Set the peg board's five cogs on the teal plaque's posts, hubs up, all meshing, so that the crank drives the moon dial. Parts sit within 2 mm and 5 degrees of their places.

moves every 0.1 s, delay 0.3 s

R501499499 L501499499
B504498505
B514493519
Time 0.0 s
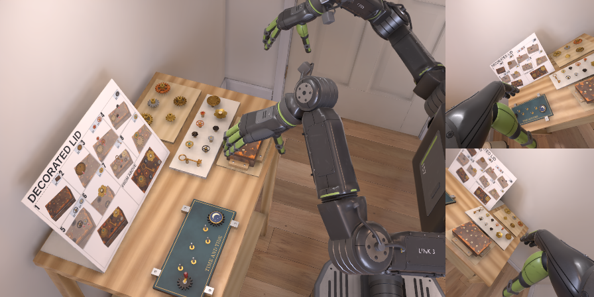C551 R550713520499600500401499515096t515488623i521606624m504606625r487607622l472604602e628710545 L521703420500600501599500485096t515512623i521394624m504394625r487393622l472396602e565690349

B528486537
B540481553
R493503502 B547479562
B548478564
B545479560
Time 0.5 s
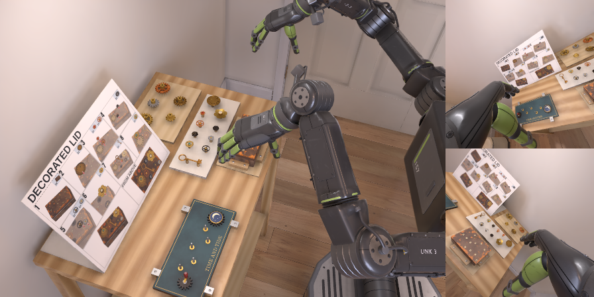C551 R537712516498600500400498508096t515488623i521606624m504606625r487607622l472604602e615710547 L516702414500600501600500492096t515512623i521394624m504394625r487393622l472396602e563690348

B537483549
B525489533
B510495514
hold
hold
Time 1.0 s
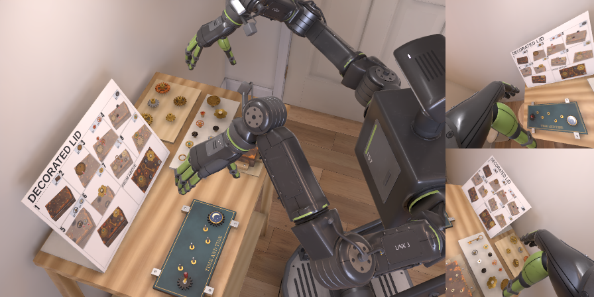C551 R494714502500600500401500487096t515488623i521606624m504606625r487607622l472604602e565710548 L494704398501600501599499513096t515512623i521394624m504394625r487393622l472396602e557690342

hold
hold
hold
hold
hold
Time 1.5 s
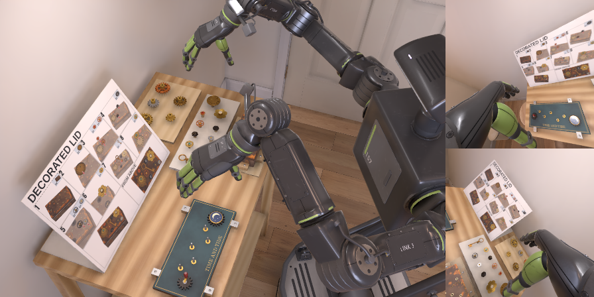C551 R494712501499600500401499486096t515488623i521606624m504606625r487607622l472604602e560710547 L496702397500600501599500514096t515512623i521394624m504394625r487393622l472396602e557690342

hold
hold
hold
Rr500499500
Ri501500500m501500500r500480501l501492504
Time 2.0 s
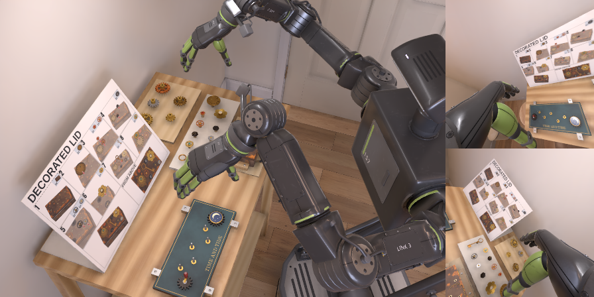C551 R493713501499600500401499486096t515488623i521606624m504606625r487607622l472604602e560710547 L495703397500600501599500514096t515512623i521394624m504394625r487393622l472396602e557690342

Ri502500500m502500500r501448487l503463506
Ri502500500r502438457l507439486
Rr502460447l506448460
Rl504475456
Rr501499488l500497475
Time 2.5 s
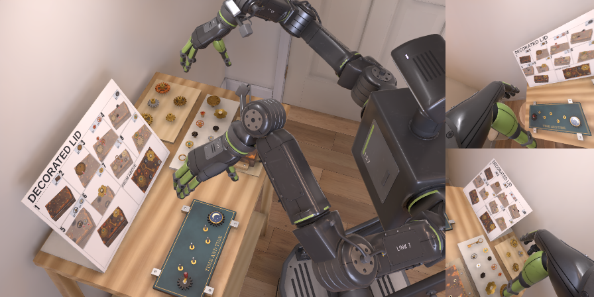C551 R493713501499600500401499486096t515488623i523605624m505606625r488566616l474578609e560710547 L495703397500600501599499514096t515512623i521394624m504394625r487393622l472396602e557690342

Rr500500498l500500492
R500499500t500505501i500493501m500494500r500500497l500500495 L502499498
R496502505t500512501i500485501m500488500 L506499492
R491506511500501500500t500513501i501486501m500488500 L511500484500499500500
R484511519500504500500t500513500i501489500m500488500 L517500473
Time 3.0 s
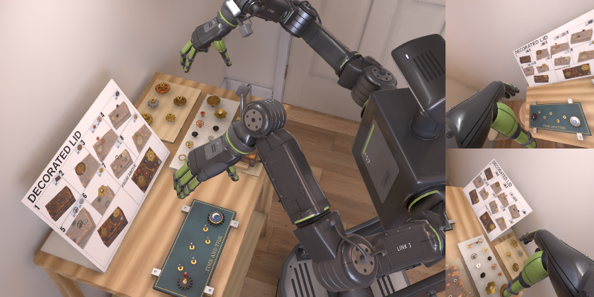C551 R493713501499600500401499486096t515488623i523605624m506606625r490540569l478539563e560710547 L495703397500600501599499514096t515512623i521394624m504394625r487393622l472396602e557690342

R477515525500506500500t500512500i500489500m500488500 L522499465500498500500e522498468
R473518531500508500500t500513500i500489500m500488500 L526499459500497500500e528498464
R471519534501510501500t500513500i500489500m500488500 L529499456500497500500e529502464
R469520535501512501500t500511500i500488500m501488500 L529499456500497499500e533502465
R469521534500513500500t500509500i500494500m501489500 L528499458501497499500e534501469
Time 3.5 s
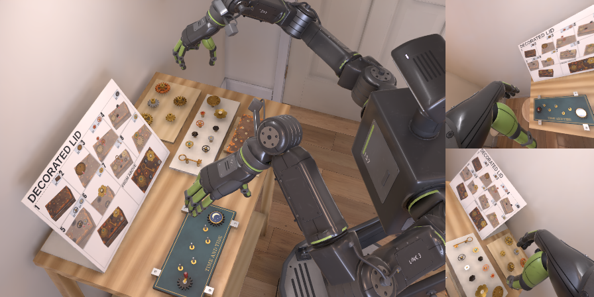C551 R484719510500600500400500492062t515508624i524583626m506586625r490540566l478539560e560712548 L502703384500600500599500517096t515512623i521394624m504394625r487393622l472396602e562690332

R470523534500513500500t500502500i500495500m500495500 L524499464
R471525533501514501500t500503500m500497500 L519499471500499500500
R473527529501513501500t500501500i500497500 L513499480499499500500
R476529526501512501500t500509499i499495499m500495499r500500498l501501498 L509499487
R480531523501511501500t500502500i500500499m500499500r501500500l501500500 L505499494
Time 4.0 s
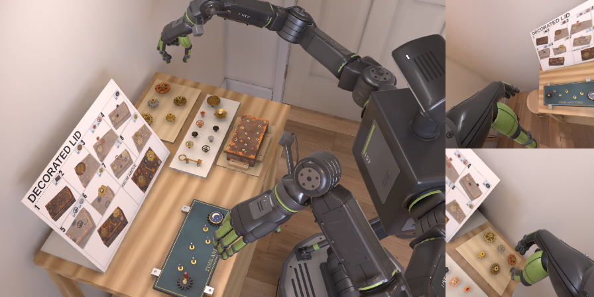C551 R467731529501600499401501514035t515521624i524571626m506571625r490540566l478539560e557715546 L516703363500600501598500521096t515512623i521394624m504394625r487393622l472396602e579692314

R483532519500510501500i500502500m500501500r500500501
R487533516500509501500r500500501l500500501
R490534512501507500500
R493534508501505500500
R496532504500504501500
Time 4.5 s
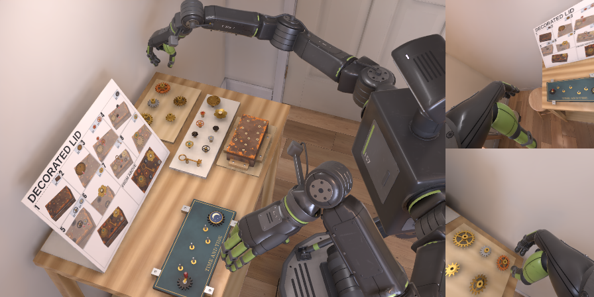C551 R455748542500600499406501534030t515525624i524569625m507569625r490540566l479539560e552719542 L519703358500600500598500522096t515512623i521394624m504394625r487393622l472396602e584693311

R499524502
R501516501
R501509499
R501505499
R501501499
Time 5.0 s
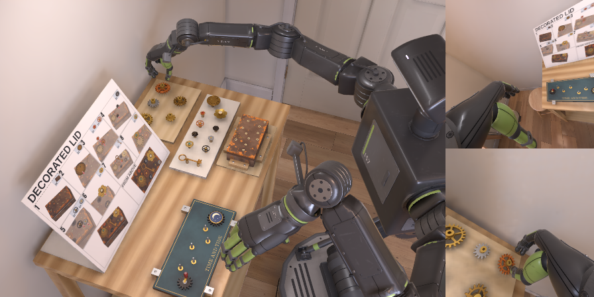C551 R452765546500600500409500541031t515524624i524570625m507570625r490540566l479539560e550725540 L518703359500600500598500522096t515512623i521394624m504394625r487393622l472396602e584693311

hold
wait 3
R501497499 L502499499
R502496498 L502498498
hold
L502499499
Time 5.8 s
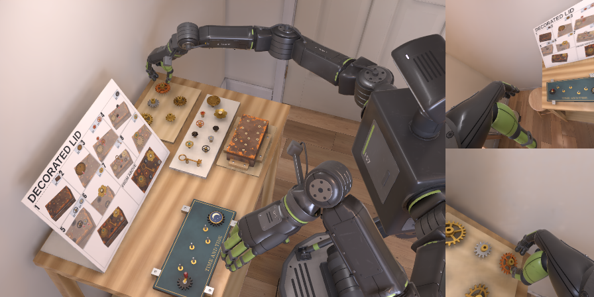C551 R452767546500600500409500541031t515524624i524570625m507570625r490540566l479539560e551726540 L518703359500600500598500522096t515512623i521394624m504394625r487393622l472396602e584693311

hold
hold
R501505500t500506500i500495500m500495500
R500511499
R501515499t500505500i500495500m500495500
R501514499t500505500i500495500m500495500
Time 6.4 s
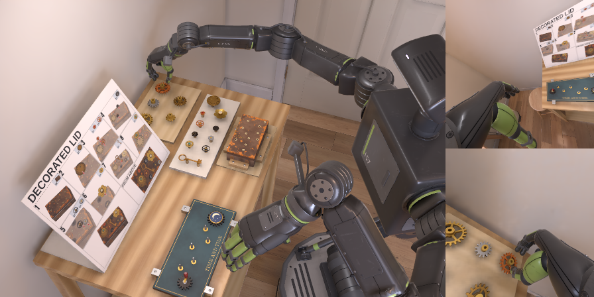C551 R452766546500600500409500541031t515524624i524570625m507570625r490540566l479539560e551726540 L519703358500600500598500522096t515512623i521394624m504394625r487393622l472396602e584693311

R501509500t500504500i500495500m500495500
R501504499t500504500i500494500m500495500
R501501499t500505500i500494500m500495500
Rt500499500i500494500m500495500
Rm500495500 L501499499
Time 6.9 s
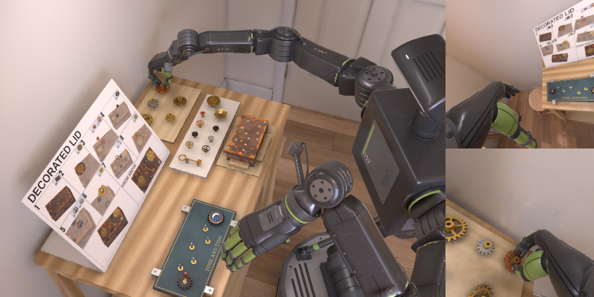C551 R452773546500600500409500541015t515532625i524562626m507562625r490540566l479539560e551728540 L519703358500600500598500522096t515512623i521394624m504394625r487393622l472396602e584693311

Ri500500499m500495500
Rt500503499i500497499m500499499
R502498499t501509498i499496499m500499499r500500499l500500499
Rt501514496i498493498m499496497r500500497l501500497
Rt502516495i498492497m499493497
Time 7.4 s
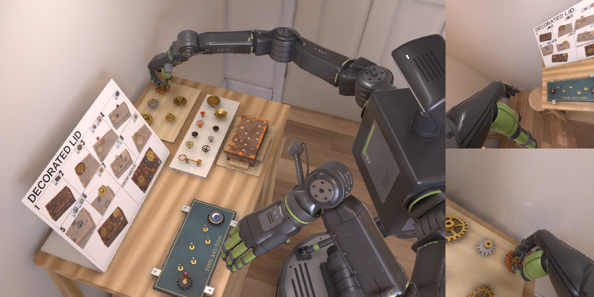C551 R452774546500600500409500541008t515532625i524556626m507555626r490540566l479539560e551728540 L519703358500600500598500522096t515512623i521394624m504394625r487393622l472396602e584693311

Rm499493496r500500497l501501497
Rt501512497m500494497r500500497l501500497
R501497500t501509497i499494498r500500497l500500498
R501490500r500500497l500500498
R501481498t501510497r500500497l500500498
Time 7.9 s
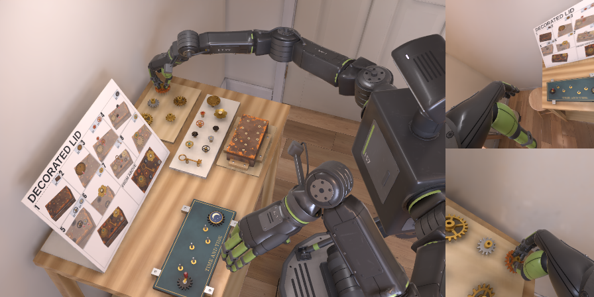C551 R452774546500600500409500541006t515535624i524555626m506556625r490540563l479539557e551728540 L519703358500600500598500522096t515512623i521394624m504394625r487393622l472396602e584693311

R503475494i498494498l500501498
R505472489500499500500
R508474480500497500500t501511497r500501498l500501499
R511479471500496500500l500501499
R515485463500495499500i498493498l500501499
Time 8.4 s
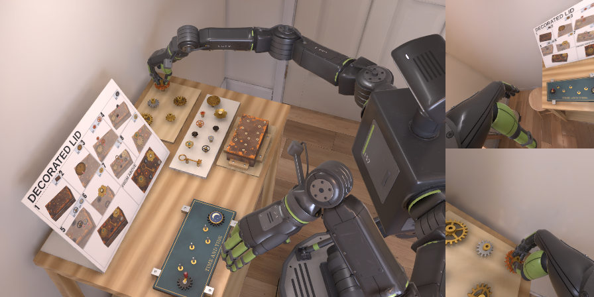C551 R452768545500600500409500541006t515535624i524555626m507556625r491540559l479540553e551726541 L519703358500600500598500522096t515512623i521394624m504394625r487393622l472396602e584693311

R517489455500494499500t501513496i498492497m499493497r499501499l500501499
R518494451500494500500t502514496
R518497449500493500500r499502499
R517499449500492500500m500493496
R515499448499492499500i498492497
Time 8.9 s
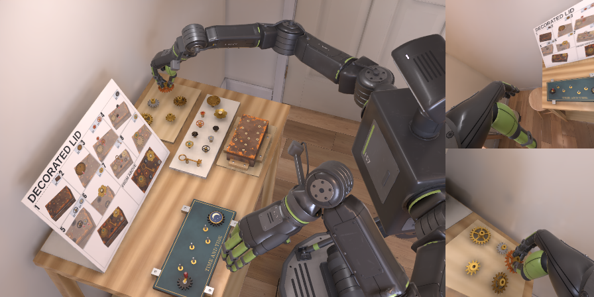C551 R458758529500600500406500534006t515535624i524555626m506556625r490541557l478541551e553724543 L519703358500600500598500522096t515512623i521394624m504394625r487393622l472396602e584693311

R513499447499491499500
R512499448499491500500
R510499448500491500500
R509499447500490500500
R508498446500490500500
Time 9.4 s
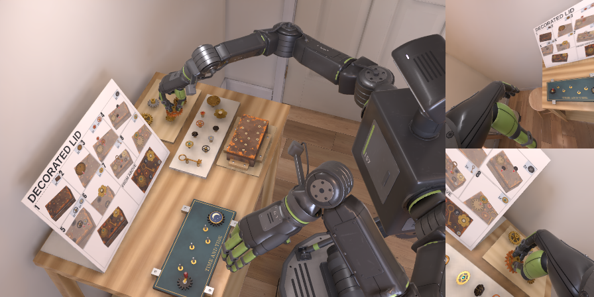C551 R466758501500600500402500520005t515535624i524555626m507555625r490542556l478542551e551725541 L519703358500600500598500522096t515512623i521394624m504394625r487393622l472396602e584693311

R507498448499491500500
R506498447499490500500
R505499447500490500500
R504499448500490500500
R504499447499490500500
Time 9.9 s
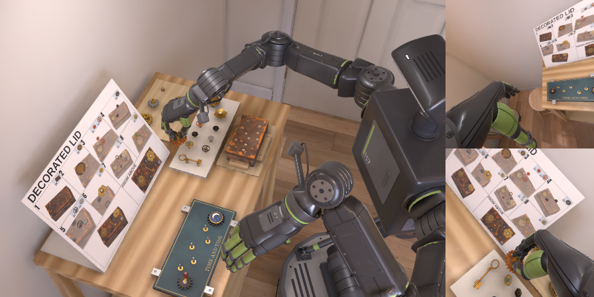C551 R470758473500600500400500503005t515535624i524555626m507555625r490542556l478542551e542726531 L519703358500600500598500522096t515512623i521394624m504394625r487393622l472396602e584693311

R503499447499491500500t500514495m499494497
R504499447500491501500
R504499447500491501500
R504499447499491501500
R503499448499492500500
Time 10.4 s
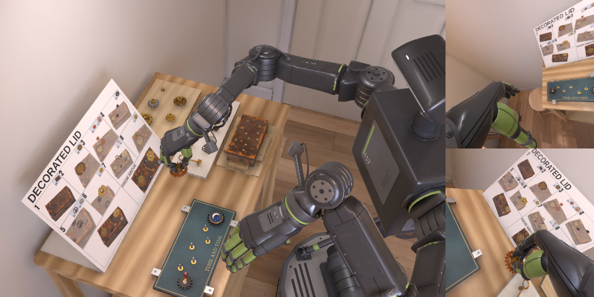C551 R472758444500600499401500485005t515535624i524555626m506555625r490542556l478542551e533726514 L519703358500600500597500522096t515512623i521394624m504394625r487393622l472396602e584693311

R503498449500492500500
R504499449500493501500
R504499448499493501500
R504501449499494501500
R504504451499495501500
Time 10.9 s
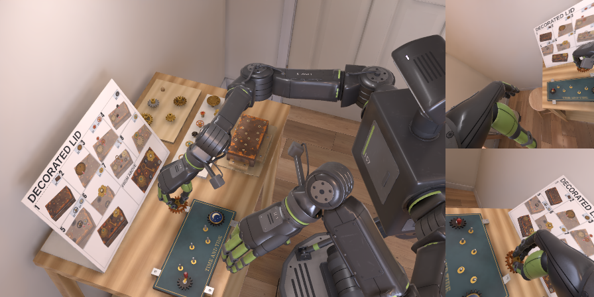C551 R473758416500600500405500469005t514535624i524555626m506555625r490542556l478542551e527724493 L519703358500600500597500522096t515512623i521394624m504394625r487393622l472396602e584693311

R503509458500496501500
R502512468500497500500
R502513481e505502480
R502512492e502498491
R501508498e501497498
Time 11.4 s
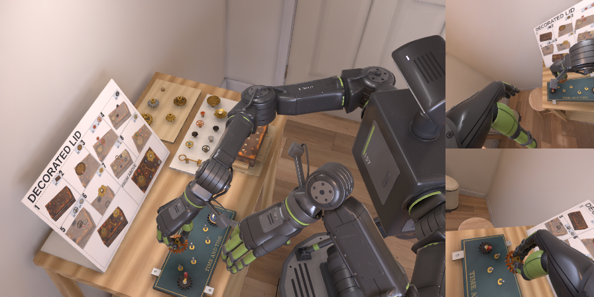C551 R474760389500600500409500459005t514535624i524555626m506555625r490542556l478542551e528723469 L519703358500600501598500522096t515512623i521394624m504394625r487393622l472396602e584693311

R501505500499500501500e500499499
R501502501
hold
hold
hold
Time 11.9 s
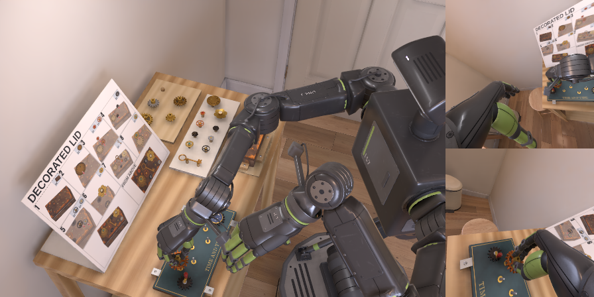C551 R475766383500600499409500458005t514535624i524555626m506555625r490542556l478542551e529723464 L519703358500600500598500522096t515512623i521394624m504394625r487393622l472396602e584693311

hold
hold
R501499502
R501499503
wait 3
R502499501499500501500
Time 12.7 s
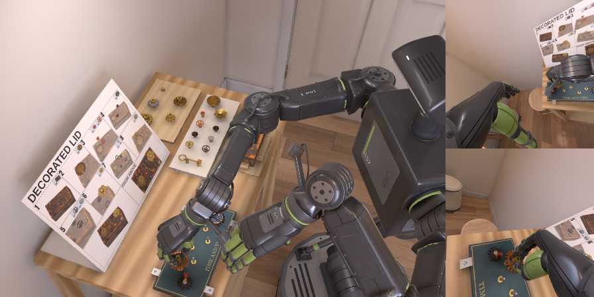C551 R475767383500600499409499458005t514535624i524555626m506555625r490542556l478542551e529723464 L519703358500600501598500522096t515512623i521394624m504394625r487393622l472396602e584693311

R503501500498499504500
R504503500496498506500
R504504500497498504500
R503504500
R502504501
R501504501
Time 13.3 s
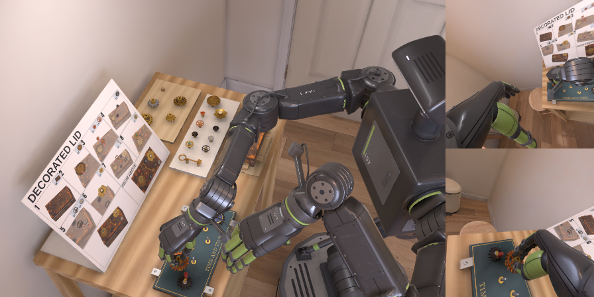C551 R475767383495600496410493457005t514535624i524555626m506555625r490542556l478542551e528724467 L519703358500600501598500522096t515512623i521394624m504394625r487393622l472396602e584693311

R501505501
R501505501
R501505501
R501504502t503513496i498491497m500493497
R501504502
